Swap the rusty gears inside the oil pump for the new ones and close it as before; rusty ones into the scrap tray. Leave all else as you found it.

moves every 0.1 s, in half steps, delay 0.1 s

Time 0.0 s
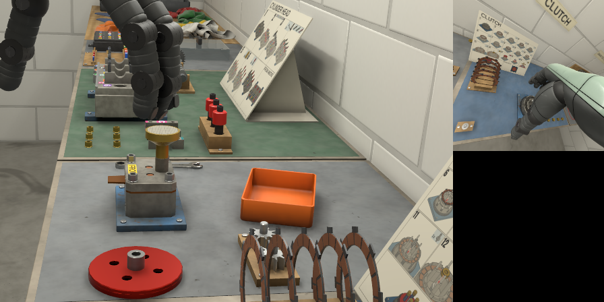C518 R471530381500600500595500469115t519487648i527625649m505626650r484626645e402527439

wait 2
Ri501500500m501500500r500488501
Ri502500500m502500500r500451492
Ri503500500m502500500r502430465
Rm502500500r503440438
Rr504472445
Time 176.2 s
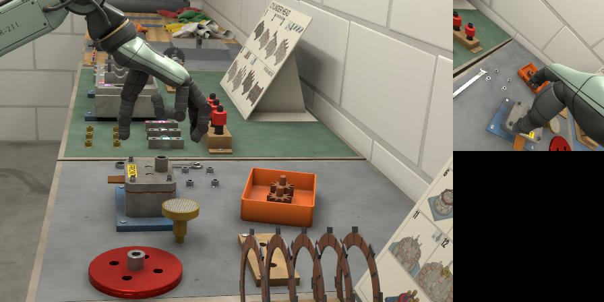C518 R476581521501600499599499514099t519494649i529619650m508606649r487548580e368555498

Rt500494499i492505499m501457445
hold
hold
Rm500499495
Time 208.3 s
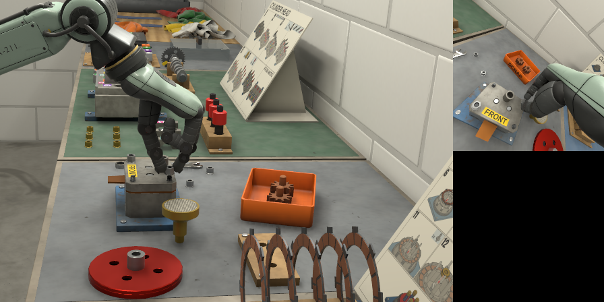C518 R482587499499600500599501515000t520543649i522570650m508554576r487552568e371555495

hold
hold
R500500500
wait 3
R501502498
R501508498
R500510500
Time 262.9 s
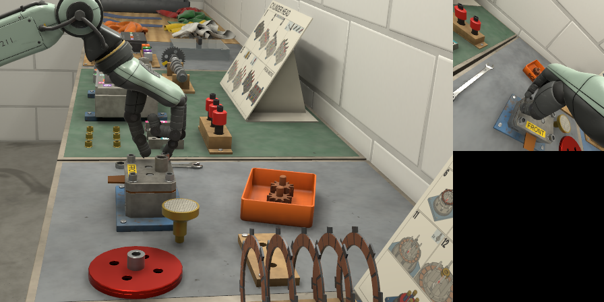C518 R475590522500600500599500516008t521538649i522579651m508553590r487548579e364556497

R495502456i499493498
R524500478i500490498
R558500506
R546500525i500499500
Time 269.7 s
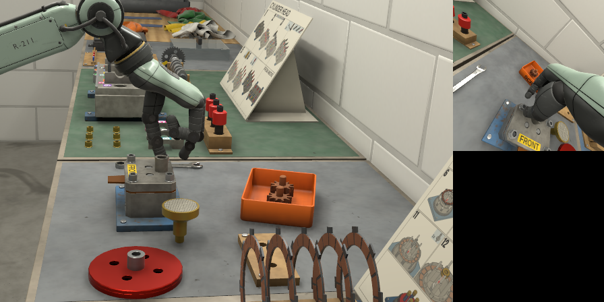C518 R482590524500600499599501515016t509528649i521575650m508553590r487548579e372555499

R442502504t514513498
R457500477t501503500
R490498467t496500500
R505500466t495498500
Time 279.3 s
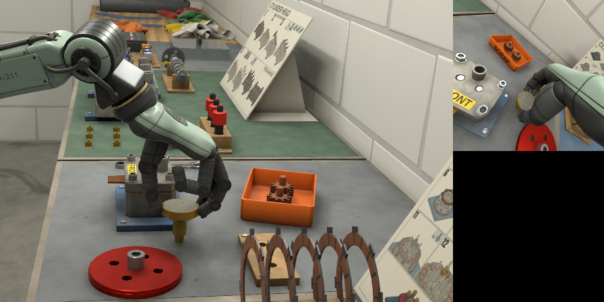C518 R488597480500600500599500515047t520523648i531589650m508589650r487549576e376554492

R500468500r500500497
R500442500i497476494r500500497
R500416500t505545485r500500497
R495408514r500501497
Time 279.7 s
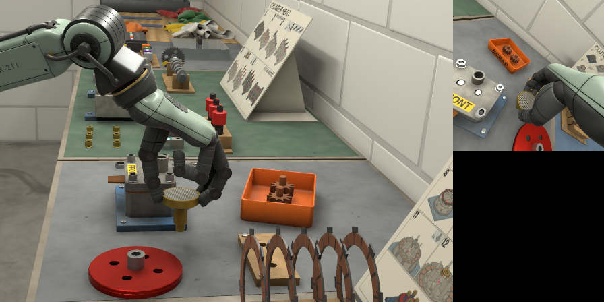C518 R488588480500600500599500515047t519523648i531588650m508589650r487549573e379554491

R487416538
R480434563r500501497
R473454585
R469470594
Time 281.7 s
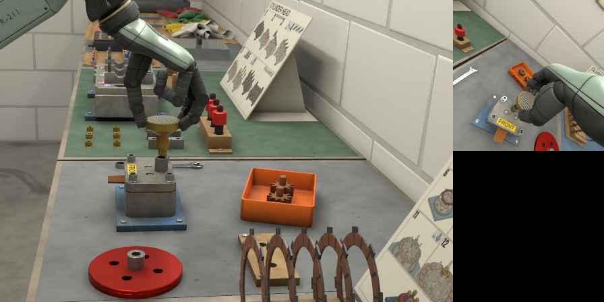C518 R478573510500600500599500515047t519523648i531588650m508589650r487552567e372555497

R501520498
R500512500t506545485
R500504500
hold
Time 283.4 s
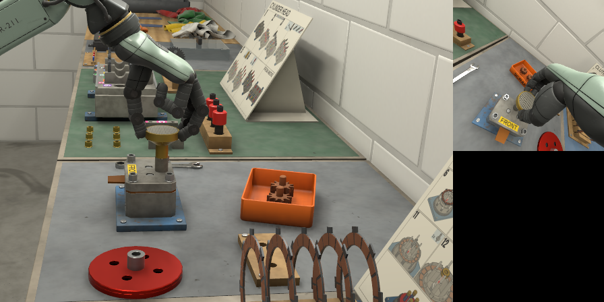C518 R478577510499600500599501515047t520522649i531588650m508588649r487552567e371555497

R500494500
hold
hold
R500500500
hold
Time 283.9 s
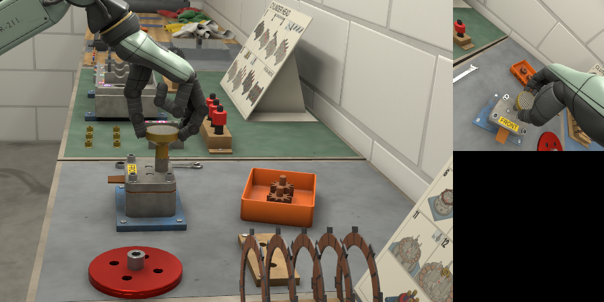C518 R478577510499600501599501515047t520522649i531588650m508588649r487552567e371555497

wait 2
Rt502529493i499486497m500486496
Rt500505500i500498500m500498500
Rt500499500i500501500m500501500
hold
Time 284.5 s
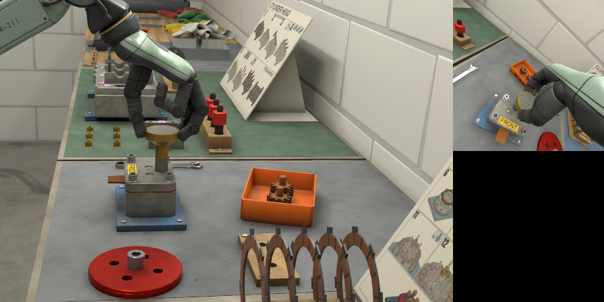C518 R478577510499600501599501515050t520520649i531589650m508589650r487552567e371555497

Ri500501500m500501500
Rt500500499
Rt500497500i500504500m500504500
Rt500493500i499508500m500508500r500498505
Rt500492500i499511500m500511500r500497508
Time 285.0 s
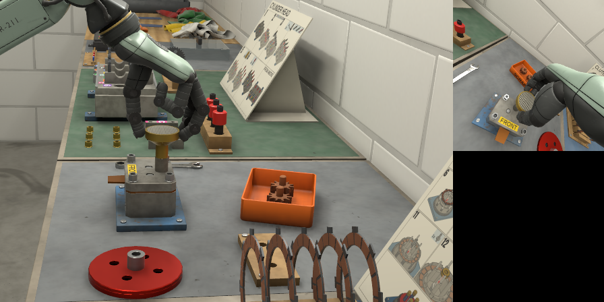C518 R478577510499600500599501515056t520518648i531592650m508593650r487552567e371555497

Rt500492500i500510500m500511500r500498509
Rm500507500r500499507
Rm500502500
Rm500499500r500500503
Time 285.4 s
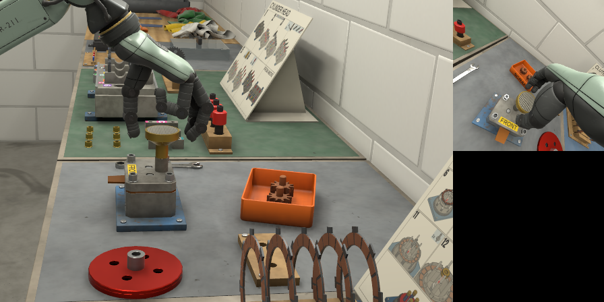C518 R478577510499600500599501515076t519509649i531603650m508604650r487549578e371555497

hold
R500490500r500500501
R498466499t500501500
R494444498
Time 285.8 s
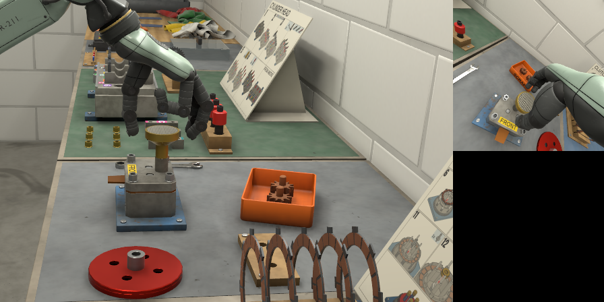C518 R478573510499600500599500515076t519508649i531603650m508603650r487549580e372555497

R481428496
R471426495
R466444495
R471466495
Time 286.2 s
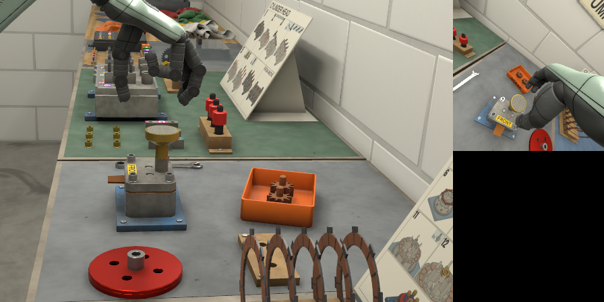C518 R472558509500600501599500515075t519509649i531603650m508603650r487549580e376554497

R486486499
hold
hold
R501500498
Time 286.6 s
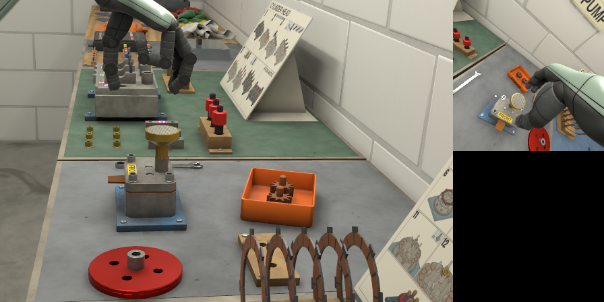C518 R471557509499600500599500515075t519509649i531603650m508603650r487549580e376554497

hold
hold
hold
hold
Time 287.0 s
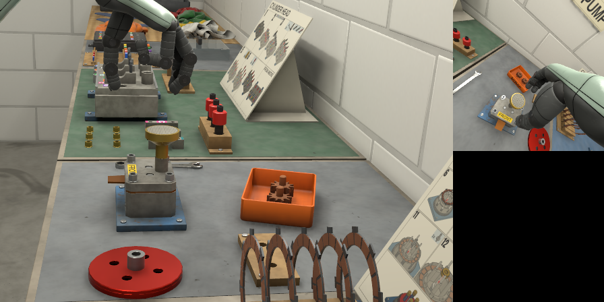C518 R471557509499600501599501515075t519509649i531603650m508603650r487549580e376554497

hold
hold
hold
hold
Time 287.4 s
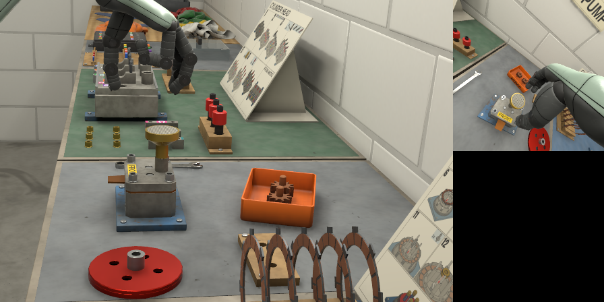C518 R471557509499600500599501515075t519509649i531603650m508603650r487549580e376554497

hold
hold
hold
hold
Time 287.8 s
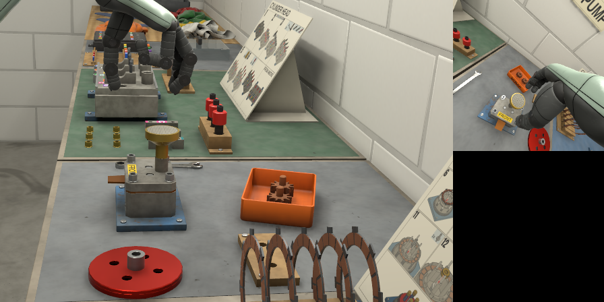C518 R471557509499600500599501515075t519509649i531603650m508603650r487549580e376554497

done
